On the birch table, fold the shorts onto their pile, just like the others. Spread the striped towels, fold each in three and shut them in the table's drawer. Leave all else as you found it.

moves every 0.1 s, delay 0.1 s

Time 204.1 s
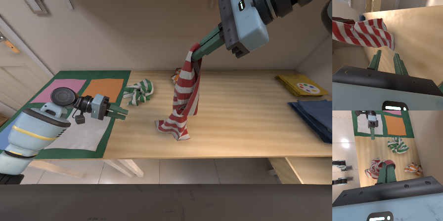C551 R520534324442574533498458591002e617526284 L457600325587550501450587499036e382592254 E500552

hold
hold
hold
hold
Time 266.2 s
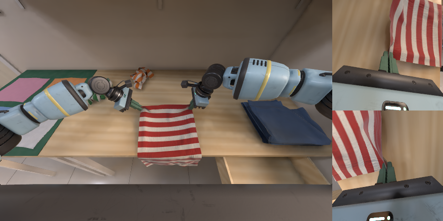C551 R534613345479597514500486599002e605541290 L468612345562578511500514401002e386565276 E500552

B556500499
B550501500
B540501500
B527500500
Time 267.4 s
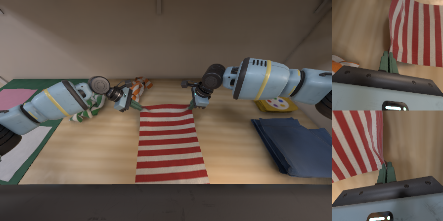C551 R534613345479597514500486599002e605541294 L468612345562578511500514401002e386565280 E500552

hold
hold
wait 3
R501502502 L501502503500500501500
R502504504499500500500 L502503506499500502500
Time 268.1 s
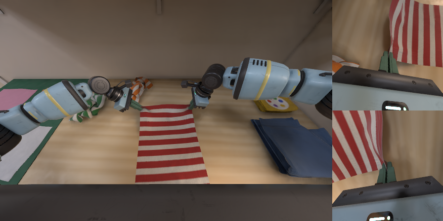C551 R534613346479597514500486599002e605541294 L468612345561578511500514401002e386565280 E500552

R503506505 L503505509499499504500
R503507506499500499500 L503507510499499505500
R503509506498500499500 L503509510498499505500
R503510506 L503509510498499505500
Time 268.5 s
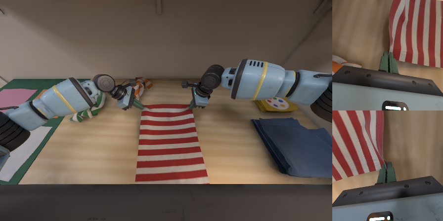C551 R535616348480597512499488599002e604543294 L470614349557582510500512401002e390565283 E500552

R503510506499500499500 L503509509499499505500
R503509505499500499500 L503509507499500505500
R503510504 L503510506499500505500
R503512504498500500500 L503511506499499504500
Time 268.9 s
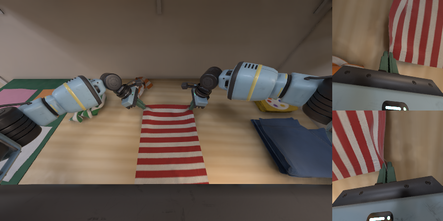C551 R536621350481598510499490599002e602545295 L471619353550586509500510400002e396565287 E500552

R502512504498500499500 L502512505498499504500
R502512504498500499500 L502512505498500504500
R502511503 L502510504499500503500
R501508502 L502508502499500502500
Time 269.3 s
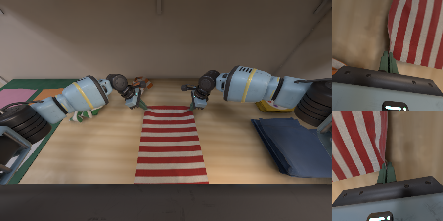C551 R538626352482598507499493600002e600548296 L472624355545589507500507400002e401566290 E500552

R500504501
hold
R500500500
hold
R500500500499500500510 L500500500500500500510
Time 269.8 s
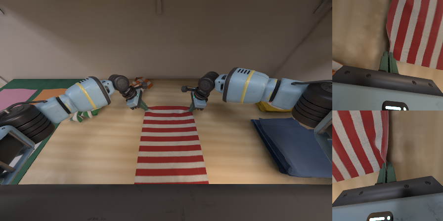C551 R538628352482598507499492600002e599550296 L472625356544590506501507400002e403567291 E500552

R500500501499500500506 L500500501500500500506
R500500503500500500508 L500500503500500500513
R500500504 L500500505
R500500505500500500521 L500500506500500500516
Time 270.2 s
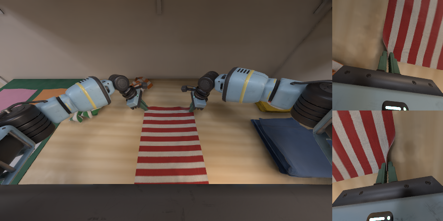C551 R538628353482598507499493600010e599550297 L472625356544590506500507400014e403567291 E500552

R500500506 L500500506
R500500507500500500511 L500500506500500500512
R500500507e494497503 L500500507
R500500507500500500504 L500500507500500500504
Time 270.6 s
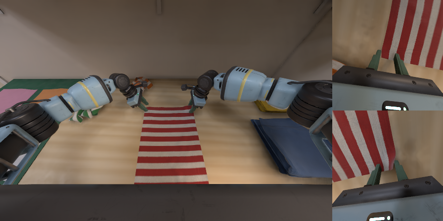C551 R538628355482598507499493600042e597551297 L472625359544590506500507400043e406567292 E500552

R500499509 L500500508
R500500509 L500500509
R500500510 L501499509
R499500511 L501499509
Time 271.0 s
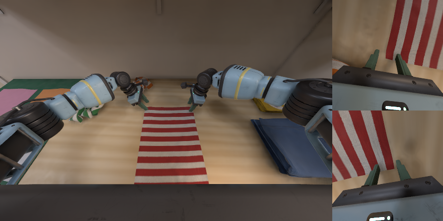C551 R538628359482598506499493600046e594550298 L472625362544590506500507400047e409567294 E500552

R499499510 L501499508
R500497507 L500497506
R500491504 L499491503
R500482502 L499484501e496489502
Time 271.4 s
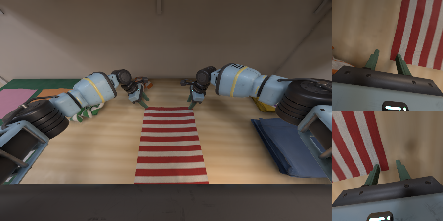C551 R538627363482598506499493600046e590551299 L472624366544590506500507400047e412566295 E500552

R501475501 L498478500
R501473500501500500506 L499474499501500501505
R500475499505500501500 L499476498505500502500
R500478496509500502509e522485492 L499479496509499502512
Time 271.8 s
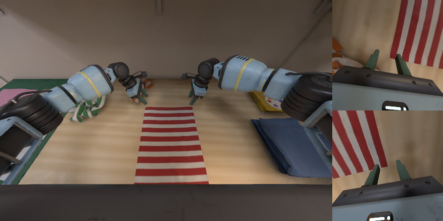C551 R538617364482598507499492600050e592546299 L472615366543590507500508400047e410561296 E500552

R500479490512499503500e529485488 L498481489512499503500
R501480483514499504507e535486483 L499481481514499504507
R502480477514499504500e537487479 L499481473514499504500
R502482473513499504504e533490479 L500482469513499504504
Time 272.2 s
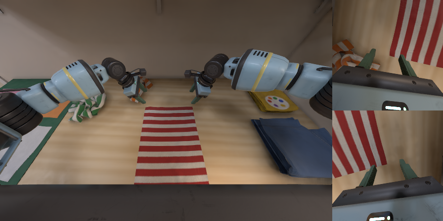C551 R538607359478594524499475597066e605540294 L471606361539589523501525403066e399557291 E500552

R501486475511499504500e527494481 L500485471511499503500
R501490480508499503500 L500490477508500502500
R500495489504499501500 L500496488504500501500
L501499496
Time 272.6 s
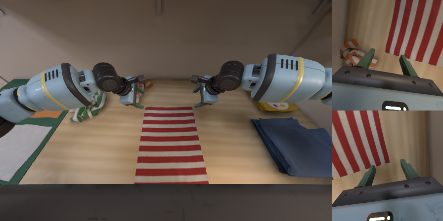C551 R538601349472588540500459591070e617537286 L471600349534585539501541409070e388554285 E500552

R500500500500500500500
hold
L500500500
B499500500
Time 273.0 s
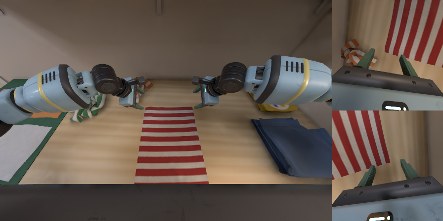C551 R538600348472587541499457590070e617537285 L471599348534585540501542409070e388554285 E500552

B494500500
B485499500
B473499500
B463499500
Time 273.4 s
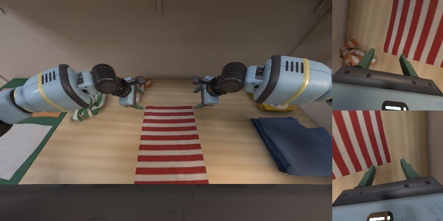C552 R538601348472587540499458591070e618537284 L471600348534585539501542409070e388554284 E500552

B454499500
B447498500
B441498500
B437498499
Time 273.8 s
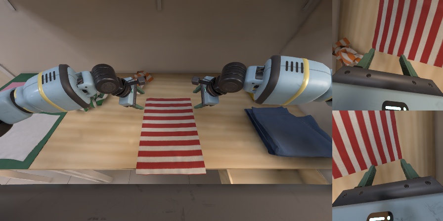C552 R538601348472587541499458591070e618537285 L472600348534585540501542409070e388554285 E500552

B435498499
B435498500
B436498500
B440498500
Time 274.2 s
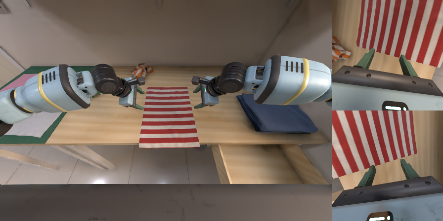C551 R538601348472587541499457590070e617537286 L471599348534585540501542409070e388554285 E500552

B446498500
R500501501 B453498500
B461499500
B470499500
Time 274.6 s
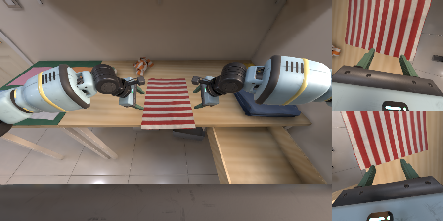C551 R538600348472587541499457590070e617537284 L471599348534585540501542409070e388554284 E500552

B481500500
B492500500
hold
hold
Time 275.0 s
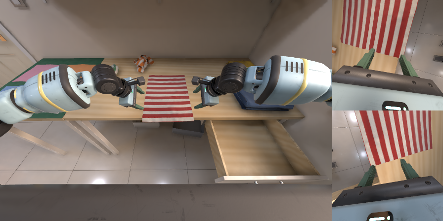C551 R538600348472587541499457590070e617537286 L471599348534585540501542409070e388554286 E500551

hold
hold
hold
hold
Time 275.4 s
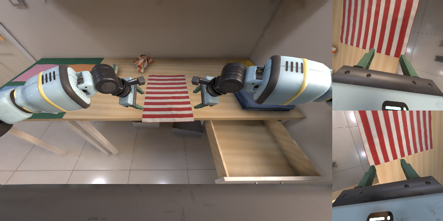C551 R538601348472587541499457591070e617537286 L471600348534585540501542409070e388554285 E500552

hold
R498502494503501499500 L501502494503499501500
R496504487506502498497 L501504487506498503497
R495508481509503496500 L501507481509496505500
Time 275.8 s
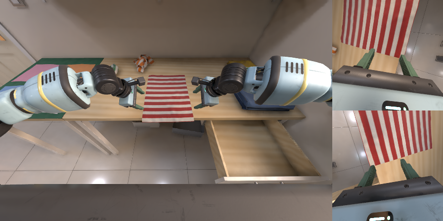C551 R538601346474586544500455589070e618538285 L472600346532584543501545411070e387554284 E500552

R494511478511503495500 L502510478511495506500
R493513479512503495500 L502512479512495507500
R494513482512504496500 L502512481512496507500
R495514484512504496500 L502513484512496506500
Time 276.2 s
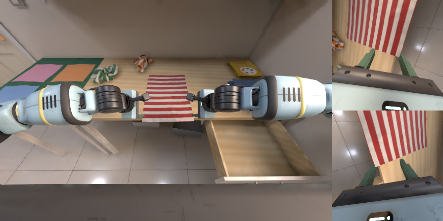C551 R535605338481580557500442582067e617541286 L472604338522580556502557418067e387558283 E500552

R496515487512503495497 L500515487512495506497
R498516491512503495500 L499516491512495506500
R499517494512504496500 L500516494513496506500
R499518497512503498500e488521505 L500517497513497504500
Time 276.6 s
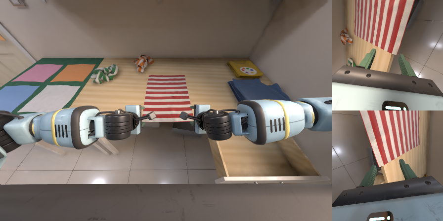C551 R534612332489569571500428570064e613550288 L473610332511569571501571430064e391566284 E500552

R499519499513501499497e490521502 L500519498513498501497
R500521500513500499500 L499521500513499500500
R500522501513500500500 L500522500513500500500
R500521501511500500500 L501520500511501500500e505516495
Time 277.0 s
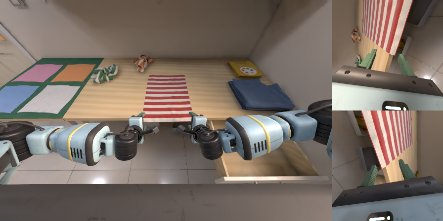C551 R533620331492555583499416555061e609560289 L473619331506554584501584446061e394575282 E500552

R500515500508500500500 L500515500508500500500
R500507500504500500500 L500508500504500500500
hold
hold
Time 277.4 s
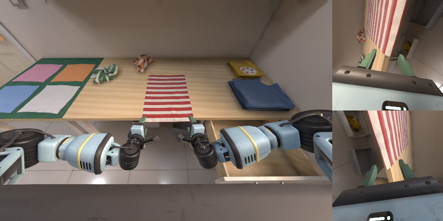C551 R533627331492544589500410544061e606568288 L473625331507544590501590456061e396580280 E500552

R501503503502500500500 L499503502502500501500
R501506506504500500500 L499505504504500500500
R501508508505500500500 L500506506505500500500
R501507510506500500500 L500506508506500500500
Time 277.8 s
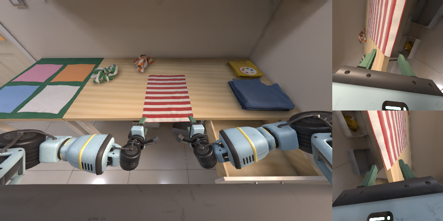C551 R534628333492541591500409541061e606569288 L472627332507541591500591459061e396581279 E500552

R501504512505500500500e495502502 L500504509505500500500
R501502513503500500500e496498503 L499502511503500500500
R500501514 L499500513
R500500514 L500500513
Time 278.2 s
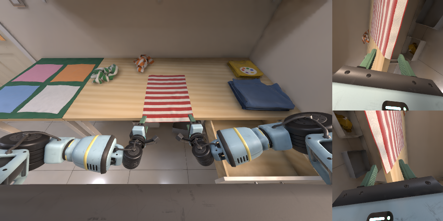C551 R534630338492535594500406535061e604571288 L472629336506534594500594466061e397583279 E500552

R500500512 L500500512
R500500510 L501500510
L500500506
hold
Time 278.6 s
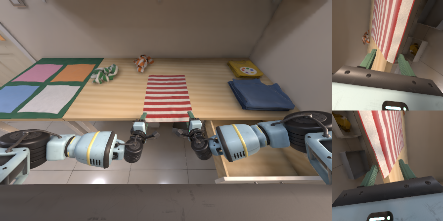C551 R534631343492535594499406535061e603570289 L472629341507534594500594466061e398582280 E500552

R500500500
hold
R500500500500500500487 L500500499500500500487
R500500499
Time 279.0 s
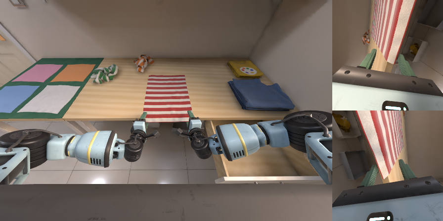C551 R534631343492535594499406535059e603570289 L472629342507534594500594466061e398582280 E500552

R500500498500500500485 L500500498500500500476
R500500498
R500499498500500500488 L500500498500500500488
L500500498
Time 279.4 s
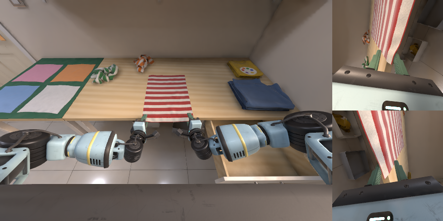C551 R534631343492535594499406535030e603570289 L472629341507534594500594466030e398582280 E500552

R500500499500500500488 L500500498500500500488
R500500498 L500499498
R500500498500500500488 L500499498500500500488
R500500498
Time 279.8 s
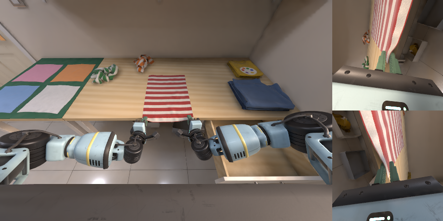C551 R534630342492535594499406535005e603570289 L472628340507534594500594466005e398582280 E500552

R500500498 L500500499
hold
hold
hold
R500496498498500500500 L500497498497500500500e499494503
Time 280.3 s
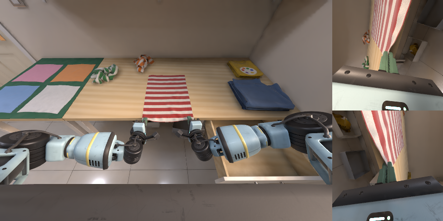C551 R534630341492535594499406535002e604570289 L472628340507534594500594466002e398582280 E500552

R500492495495500500500 L500493495494500500500e497490504
R500488492491500500500 L500488493492500500500
R501486490489500500500e508481502 L499487491490500500500
R501484489489500500500e508479503 L499485490489500500500
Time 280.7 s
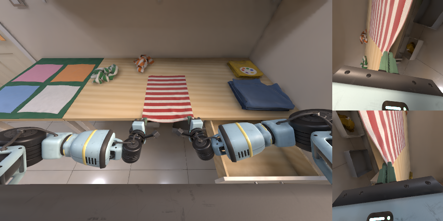C551 R534627339492542591500409542002e606567289 L472626338507541591500591459002e396579281 E500552

R500485489489500500500 L499485489488500500500
R500485489489500500500 L500485489489500501500
R500484488490500500500 L500484489490500501500
R500484488490500500500 L500485489490500500500
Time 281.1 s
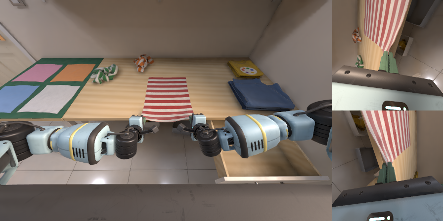C551 R534620334492556582500417556002e609558289 L472618333507556583500583444002e393573282 E500552

R500485488490500499500 L500484489490500500500e499484505
R500484488490500499500 L500484488490500500500
R500484488490500500500 L500485488490500500500
R500485487490500500500 L500485488490500500500
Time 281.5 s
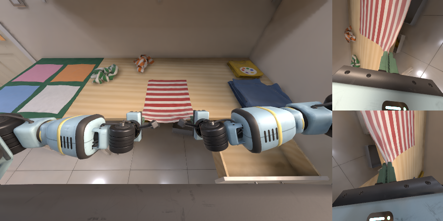C551 R534613329493568573499426568002e611551289 L472612328507568573500573432002e392567284 E500552

R500485487491500500500e502482500 L500484487491500500500
R500485487491500500500 L500485487491500500500
R500485487490500500500 L500485487490500500500
R500485486490500500500 L500485486490500500500
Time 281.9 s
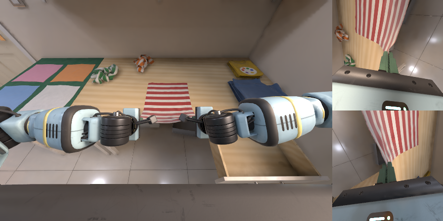C551 R534605323493579561499438579002e613542289 L472604321507578562500562421002e392561286 E500552

R500486486491500500500 L500485487491500500500
R501488488493500500500 L500488489493500501500
R500491492494500500500 L500491491495500500500
R500496496 L500495495497500500500
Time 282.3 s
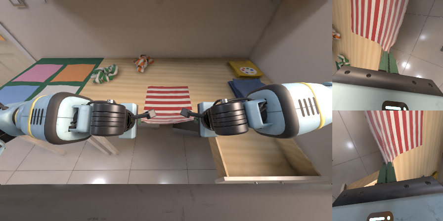C551 R534600318493585552500447585002e614538288 L472599316507585552500553415002e392557287 E500552

R500499499
hold
R500500500
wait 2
R500500501 L500500501
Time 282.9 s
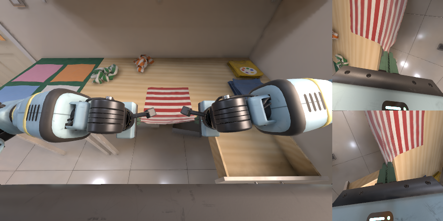C551 R534599317493586550500450587002e614537288 L472597315507586550500550414002e392557287 E500552

R500499505499500500500 L500499504498499500500
R500498509497500500500 L500498509497499500500
R500498513496500500500 L501498514496500500500
R500498517496500500500 L501499517496501500500e501493502
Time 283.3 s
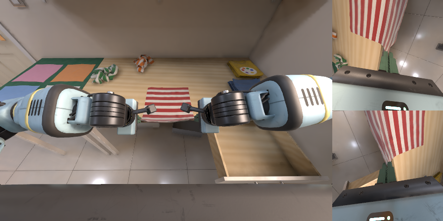C551 R534598319493588547500452588002e614537288 L472597318506588548501548412002e392556288 E500552

R500498518495500500500 L500499518496500500500
R500499518495500500500 L500499518495500500500
R501500518496500500500 L500500518495500500500
R500501518496500500500e496497503 L501501518496500500500
